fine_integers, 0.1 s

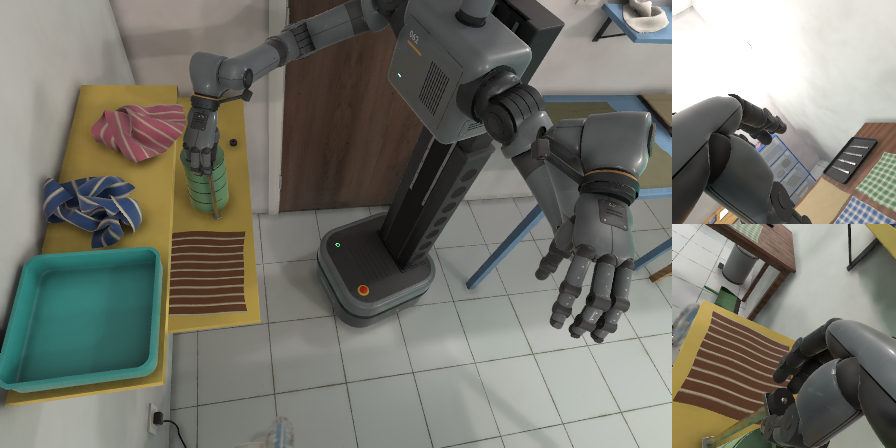R 639 -93 231, 3 4 -100, 60 80 4, 33, tips 16 22 124, 26 71 125, 6 71 125, -13 40 67. L 357 579 579, 36 35 -86, -61 -61 -50, 96, tips 17 13 122, 29 -106 123, 6 -107 125, -18 -107 121. Base. Camera 768 619 1026, -36 -45 -82, -88 45 14
63852,-9280,23123,9881,29661,655,3260,1648,2185,12377,2571,7107,12491,560,7084,12499,-1310,4022,6664,35719,57857,57932,-24412,10141,-2778,9600,1689,1272,12193,2907,-10604,12347,560,-10696,12458,-1799,-10700,12100,0,0,0

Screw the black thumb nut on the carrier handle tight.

63956,-9299,23108,9884,29661,649,2083,1648,2785,12377,2471,6507,12491,560,6484,12499,-1312,4022,6675,35724,57868,57924,-24413,10142,-2778,9600,1689,1272,12193,2906,-10604,12347,560,-10696,12458,-1799,-10700,12100,17,-2,0
